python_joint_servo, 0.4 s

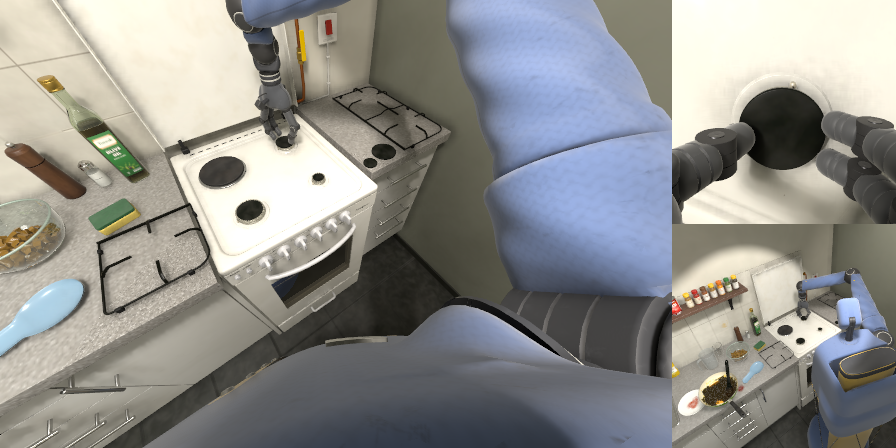R joints 112 13 -121 80 -69 26 111, 885 -34 31, -1 -1 -100, 72 70 -1, 46, tips 0 -33 179, 15 36 178, -15 35 178. Torso joints 588. Base. Camera 127 -23 513, 55 -15 -82, -27 -96 0
arm.servo_j([1.963, 0.230, -2.108, 1.397, -1.211, 0.448, 1.942])
arm.gripper.move(0.046)
arm.move_thumb(0.000, -0.033, 0.179)
arm.move_index(0.015, 0.036, 0.178)
arm.move_middle(-0.015, 0.035, 0.178)
torso.move(0.588)
base.move(0.000, 0.000, 0.000)

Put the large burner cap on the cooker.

arm.servo_j([1.965, 0.234, -2.106, 1.400, -1.212, 0.447, 1.943])
arm.gripper.move(0.071)
arm.move_thumb(0.000, -0.048, 0.177)
arm.move_index(0.015, 0.046, 0.178)
arm.move_middle(-0.015, 0.045, 0.178)
